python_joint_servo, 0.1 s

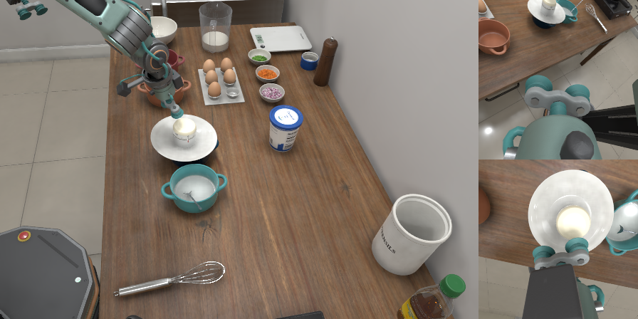R joints 144 -6 -32 117 -25 -17 7, 509 -380 173, 24 -5 -97, -29 -96 -2, 40. L joints 142 31 36 115 -10 -35 114, 466 41 302, -8 -79 -61, -99 0 14, 40. Torso joints 631. Camera -40 -915 844, 57 33 -75, 56 -83 6
right.servo_j([2.519, -0.100, -0.552, 2.038, -0.441, -0.298, 0.123])
right.gripper.move(0.040)
left.servo_j([2.482, 0.545, 0.630, 2.005, -0.176, -0.618, 1.988])
left.gripper.move(0.040)
torso.move(0.631)

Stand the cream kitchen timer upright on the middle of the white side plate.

right.servo_j([2.649, -0.157, -0.574, 2.138, -0.441, -0.255, 0.086])
left.servo_j([2.481, 0.544, 0.630, 2.005, -0.176, -0.617, 1.988])
